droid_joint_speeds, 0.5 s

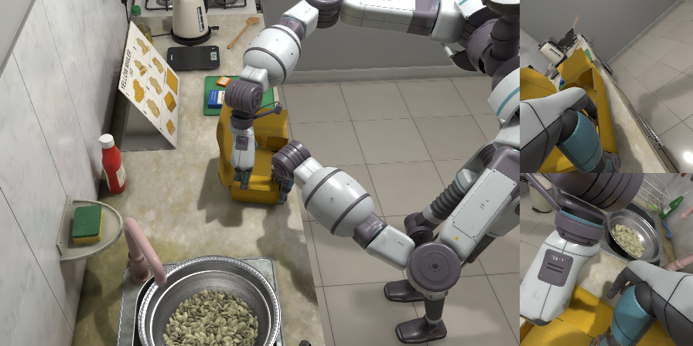R joints 112 19 -105 77 103 -59 -23, 773 53 1016, -3 -30 -95, 22 93 -30, 53, tips 21 7 153, 21 105 155, 8 55 93. L joints 69 39 -56 102 77 -71 -41, 671 67 938, 14 7 -99, -2 100 6, 31, tips 24 -22 153, 22 -90 154, 9 -55 79. Torso joints 515. Base. Camera 842 1146 2112, -7 -70 -71, -100 9 1

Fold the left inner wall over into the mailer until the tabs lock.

[0.00, -0.13, -0.09, -0.13, 0.02, -0.07, 0.02, 0.66, 0.000, 0.012, 0.001, 0.000, -0.010, 0.000, 0.000, 0.000, 0.000, 0.00, 0.00, 0.00, 0.00, 0.00, 0.00, 0.00, 0.87, 0.000, 0.000, 0.000, 0.000, 0.000, 0.000, 0.000, 0.000, 0.000, 0.001, 0.000, 0.000, 0.000]
